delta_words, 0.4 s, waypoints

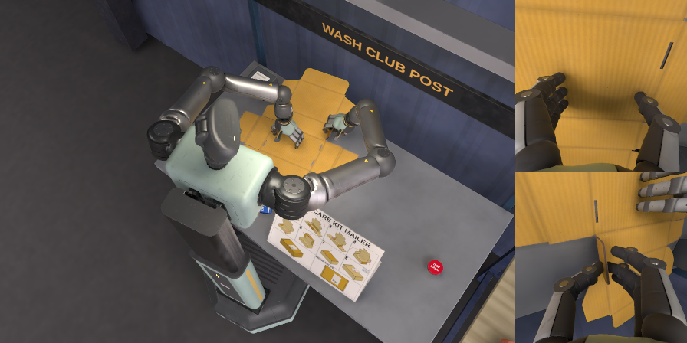R 132 1801 1069, -38 89 26, -80 -46 40, 0, tips 0 -3 143, 23 23 147, 0 12 143, -23 23 146. L -74 1845 1069, 0 100 0, -88 1 48, 103, tips 0 62 145, 23 -60 147, 0 -59 146, -23 -60 147. Base. Camera 1864, -10 89 44, 99 11 0

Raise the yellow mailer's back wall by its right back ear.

R left 42 up 8 near 37 tipaway 1 cw 3 tipright 24t500516491i500500500m500481491r500500500 L left 3 down 13 near 1 tipaway 0 close 3t500496501i500499501m500499500r500500500 B500500500
